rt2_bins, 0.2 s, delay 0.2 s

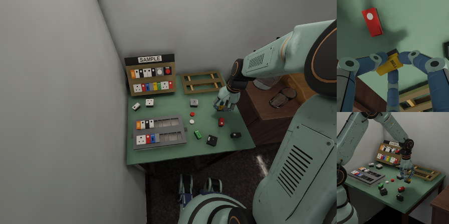R 443 -6 80, -1 0 -100, 73 68 0, 21, tips 0 -18 147, 15 9 146, -17 10 147. Base. Camera 42 219 666, 49 7 -87, 13 -99 0

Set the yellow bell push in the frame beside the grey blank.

0 106 164 130 127 128 81 244 128 130 127 126 126 126 130 126 126 128 128 128
